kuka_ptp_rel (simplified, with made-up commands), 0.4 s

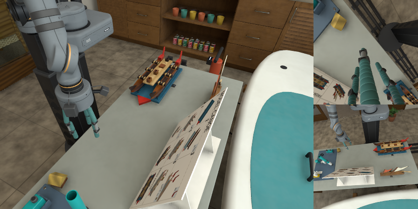R joints 96 -69 45 114 -5 25 55, 347 -311 115, -1 1 -100, -100 -1 1, 69. Torso joints 819. Base. Camera 769 -627 685, -31 66 -68, 90 44 2

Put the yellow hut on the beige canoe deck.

PTP_REL {A1 -1.66, A2 13.62, A3 7.88, A4 -12.16, A5 -0.91, A6 4.98, A7 11.95}
